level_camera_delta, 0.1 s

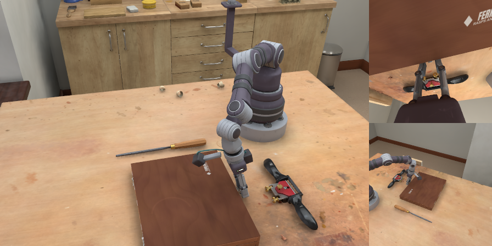R 142 617 622, 25 97 6, -24 0 97, 22. Camera 648, 0 56 83, 100 0 0

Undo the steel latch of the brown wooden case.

R501502499497500510510
